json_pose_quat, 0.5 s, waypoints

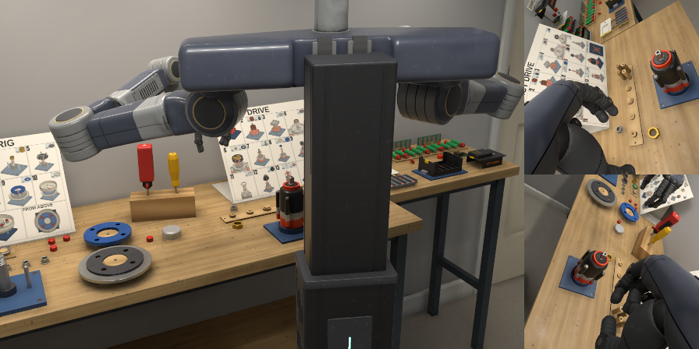R 477 -190 305, -1 -1 -100, -9 100 0, 7, tips 18 31 106, 18 63 108, 6 44 74, -10 40 66, -21 39 59. L 446 225 275, 0 -1 -100, -61 79 -1, 61, tips 15 -9 124, 24 -85 126, 7 -85 125, -10 -41 66, -21 -39 59. Base. Camera -1024 219 743, 93 -8 -36, -9 -100 -2
{"right": {"position": [0.477, -0.190, 0.305], "rotation": [0.007, 0.046, -0.999, 0.003], "gripper": 0.007, "thumb": [0.018, 0.031, 0.106], "index": [0.018, 0.063, 0.108], "middle": [0.006, 0.044, 0.074], "ring": [-0.010, 0.040, 0.066], "little": [-0.021, 0.039, 0.059]}, "left": {"position": [0.446, 0.225, 0.275], "rotation": [0.000, -0.320, 0.947, -0.003], "gripper": 0.061, "thumb": [0.015, -0.009, 0.124], "index": [0.024, -0.085, 0.126], "middle": [0.007, -0.085, 0.125], "ring": [-0.010, -0.041, 0.066], "little": [-0.021, -0.039, 0.059]}, "base": [0.000, 0.000, 0.000]}

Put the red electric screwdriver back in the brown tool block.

{"done": true}
